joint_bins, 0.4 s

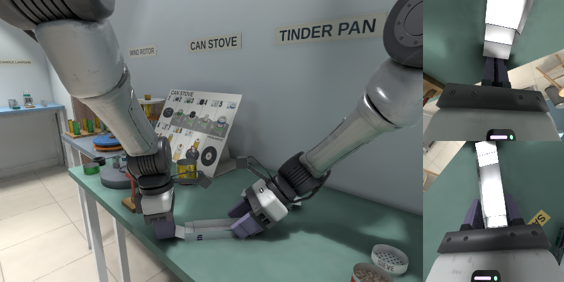R joints -30 4 -22 72 62 -48 57, 28 -17 23, -9 76 -64, 99 12 0, 43. L joints -44 -8 -2 87 -2 -42 95, 7 141 15, 2 -11 -99, -99 -13 0, 4. Torso joints 655. Base. Camera -458 16 351, 96 5 -28, 5 -100 -1

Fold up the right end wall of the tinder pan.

128 128 128 128 128 128 128 105 127 143 118 133 166 127 118 19 128 128 128 128
